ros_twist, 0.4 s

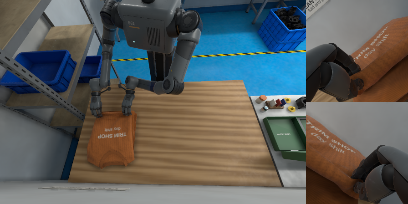R 504 -256 74, 42 15 -90, 85 30 44, 0, tips 12 45 120, 24 56 125, 6 61 127, -13 50 121. L 430 -78 77, 44 8 -90, -88 -18 -44, 0, tips 19 -45 120, 25 -62 125, 6 -61 125, -13 -54 121. Base. Camera 723 300 957, -43 -23 -87, -34 94 -8

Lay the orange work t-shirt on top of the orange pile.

right_twist: {linear: {x: -0.027, y: -0.009, z: -0.011}, angular: {x: -0.11, y: 0.29, z: -0.02}}
right_gripper: {position: 0.000}
right_thumb: {thumb_x: 0.000, thumb_y: 0.000, thumb_z: 0.000}
right_index: {index_x: 0.000, index_y: 0.000, index_z: 0.000}
right_middle: {middle_x: 0.000, middle_y: 0.000, middle_z: 0.000}
right_ring: {ring_x: 0.000, ring_y: 0.000, ring_z: 0.000}
left_twist: {linear: {x: -0.024, y: -0.006, z: -0.009}, angular: {x: -0.04, y: 0.31, z: -0.02}}
left_gripper: {position: 0.000}
left_thumb: {thumb_x: 0.000, thumb_y: 0.000, thumb_z: 0.000}
left_index: {index_x: 0.000, index_y: 0.000, index_z: 0.000}
left_middle: {middle_x: 0.000, middle_y: 0.000, middle_z: 0.000}
left_ring: {ring_x: 0.000, ring_y: 0.000, ring_z: 0.000}
cmd_vel: {linear: {x: 0.000, y: 0.000}, angular: {z: 0.000}}
